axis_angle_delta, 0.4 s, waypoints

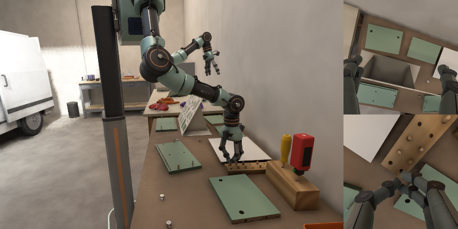R 315 -451 66, 0 0 -100, 40 -92 0, 0, tips 0 -8 145, 12 8 147, -12 2 144. L 575 159 374, 21 -9 -97, -3 -100 9, 126, tips 0 75 145, 12 -74 147, -12 -74 147. Base. Camera -124 -1085 458, 29 92 -25, 95 -31 -4

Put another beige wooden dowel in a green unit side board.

right position: -6.6 13.2 1.9; rotation: -0.35 -0.39 0.85 7.1; thumb: 0.0 0.8 -0.4; index: 0.0 -1.3 -0.6; middle: 0.0 -0.2 -0.1
left position: 0.0 0.0 0.0
base: 0.0 0.0 0.0
